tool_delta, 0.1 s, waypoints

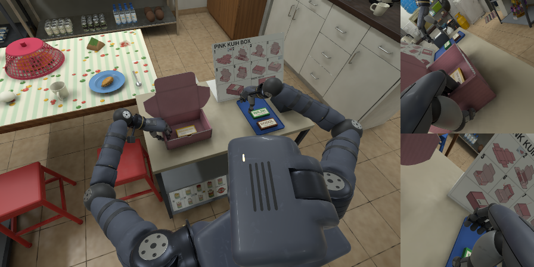R 240 710 704, 1 100 0, -33 0 94, 57, tips 15 11 125, 21 83 125, 4 83 125, -12 83 121, -27 86 109. L -146 791 558, 21 98 5, -95 22 -22, 4, tips 14 -38 123, 17 -57 125, 4 -57 124, -11 -56 120, -27 -56 109. Base. Camera 1596, 2 80 60, 100 -3 0

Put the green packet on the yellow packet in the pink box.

R471502503500500500501t500500500i500499500m500499501r500500500l500500500 L499500501500500500496t503478491i502516493m500503499r500504499l500501500 B500500500
